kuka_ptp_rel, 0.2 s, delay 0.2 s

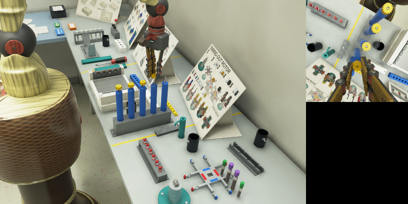R joints 5 4 35 100 0 41 -35, 525 -40 276, 0 0 -100, -51 86 0, 20. Torso joints 340. Base. Camera 121 -1007 886, 31 75 -59, 93 -36 3

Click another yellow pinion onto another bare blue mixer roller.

PTP_REL {A1 -0.05, A2 0.55, A3 0.54, A4 0.00, A5 0.00, A6 -1.10, A7 0.05}
GRIP(0.5)
